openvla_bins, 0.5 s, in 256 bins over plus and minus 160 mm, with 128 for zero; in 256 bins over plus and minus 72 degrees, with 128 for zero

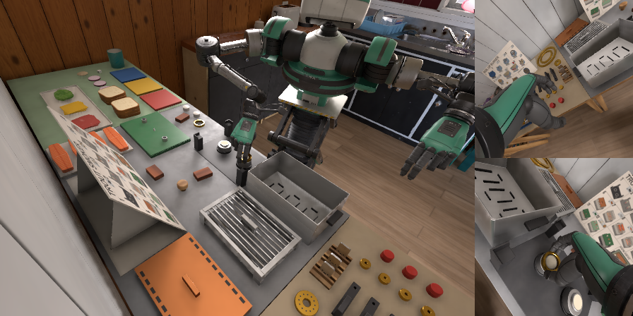R 29 -8 920, -7 76 64, -36 58 -73, 40, tips 14 18 124, 24 72 125, 7 74 125, -10 43 56, -22 42 51. L 453 22 644, -7 76 65, 72 -41 55, 64, tips 15 -7 125, 24 -86 126, 6 -86 125, -10 -40 66, -22 -39 59. Base. Camera 638, 7 -76 -65

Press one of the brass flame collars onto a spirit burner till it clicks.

128 131 130 128 128 128 68 124 92 142 130 146 133 129 146 135 128 128 128 128 128 128 128 128 128 128 128 128 172 128 128 128 128 128 128 128 128 128 128 128 128 128 128 128 128 128 128
